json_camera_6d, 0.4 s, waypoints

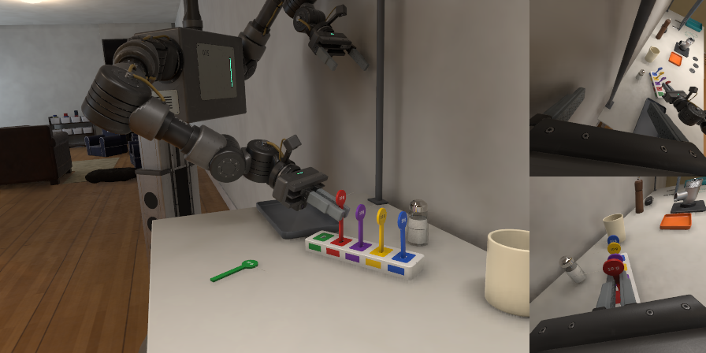R 139 65 733, 71 47 -53, -67 19 -72, 9. L 226 -299 1063, 45 75 -48, -82 15 -55, 110. Camera 315, -5 -97 -22
{"right": {"position": [0.139, 0.065, 0.733], "rotation": [0.235, -0.861, -0.451, -0.666, 0.195, -0.720], "gripper": 0.009}, "left": {"position": [0.226, -0.299, 1.063], "rotation": [0.344, -0.641, -0.686, -0.821, 0.148, -0.551], "gripper": 0.110}}

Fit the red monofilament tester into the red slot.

{"right": {"position": [0.139, 0.069, 0.733], "rotation": [0.234, -0.862, -0.450, -0.666, 0.195, -0.720], "gripper": 0.006}, "left": {"position": [0.226, -0.299, 1.063], "rotation": [0.344, -0.641, -0.686, -0.821, 0.148, -0.551], "gripper": 0.110}}
